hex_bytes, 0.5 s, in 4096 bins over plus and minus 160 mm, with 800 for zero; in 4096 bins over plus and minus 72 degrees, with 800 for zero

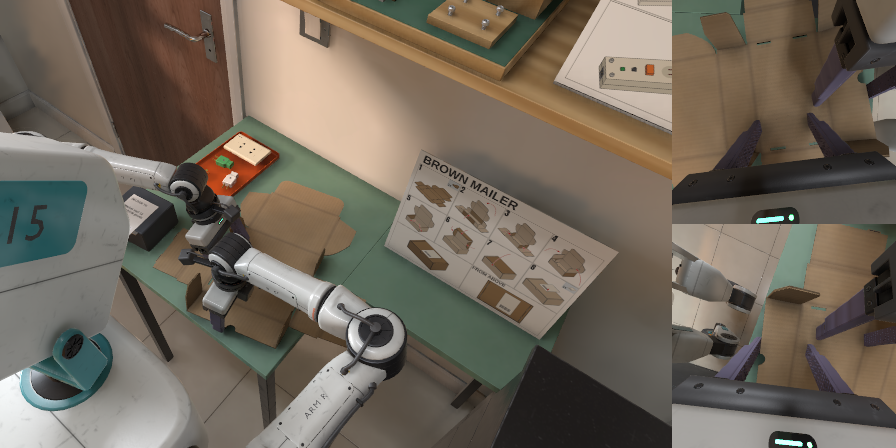R -151 935 476, -12 99 10, 37 -5 93, 83. L -145 937 592, 32 94 -13, -37 0 -93, 85. Base. Camera 955, 7 79 61, 100 -9 0

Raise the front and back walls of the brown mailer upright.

82296566D7FE9118185BB80080080080080080055C800800800
